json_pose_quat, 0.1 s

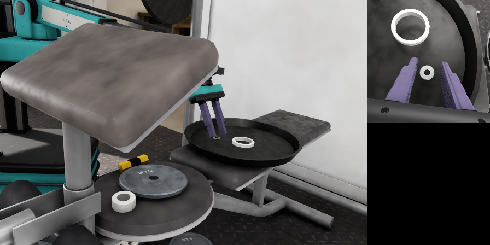R 807 -522 568, 31 -42 -85, -81 -58 -1, 41. Camera 598 -1566 959, 8 94 -33, 100 -6 7
{"arm": {"position": [0.807, -0.522, 0.568], "rotation": [0.122, 0.855, -0.441, 0.243], "gripper": 0.041}}

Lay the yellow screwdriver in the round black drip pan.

{"arm": {"position": [0.795, -0.529, 0.599], "rotation": [0.128, 0.835, -0.479, 0.239]}}
